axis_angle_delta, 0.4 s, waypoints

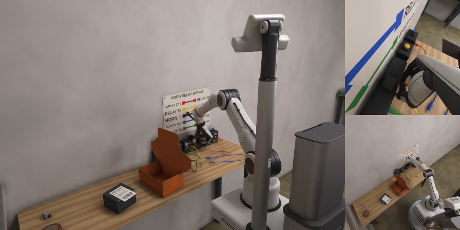R 778 -190 38, 19 35 -92, 6 -94 -34, 0, tips 23 53 154, 26 78 157, 9 64 89, -14 61 79, -31 60 72. Base. Camera -524 767 761, 83 -48 -28, -52 -85 -5

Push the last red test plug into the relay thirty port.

position: 0.0 -0.1 0.2; rotation: -0.47 0.61 0.64 0.1; thumb: 0.0 -0.1 0.0; index: 0.0 0.1 0.0; middle: 0.0 0.0 -0.1; ring: 0.0 0.0 0.0; little: 0.0 0.0 0.1
base: 0.0 0.0 0.0
